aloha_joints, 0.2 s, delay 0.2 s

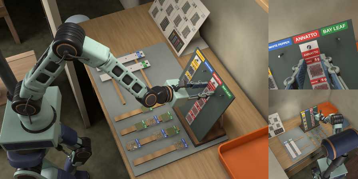R joints 2 31 -6 112 139 40 -152, 729 24 264, 89 29 -34, 30 -95 -1, 36. Torso joints 383. Base. Camera 416 -723 1303, 2 60 -80, 100 -7 -3
[0.041, 0.544, -0.104, 1.954, 2.429, 0.699, -2.648, 0.26, 0.383, 0.000, 0.000, 0.000]

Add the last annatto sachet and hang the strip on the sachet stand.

[0.043, 0.541, -0.105, 1.961, 2.427, 0.704, -2.647, 0.22, 0.383, 0.000, 0.000, 0.000]
